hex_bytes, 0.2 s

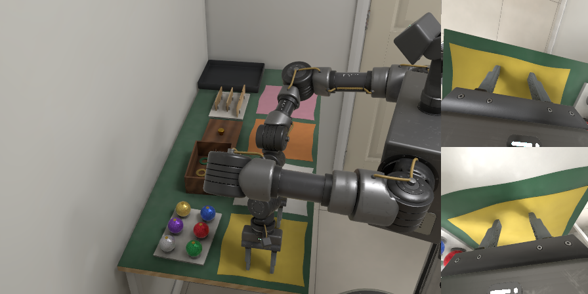R 112 1103 1035, -6 95 -31, 98 0 -20, 59. L 77 1102 859, -6 95 -30, -98 0 20, 59. Base. Camera 1120, -2 61 79, 100 4 0

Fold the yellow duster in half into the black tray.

7FF80482280080080076B8077F881A80080080076B800800800
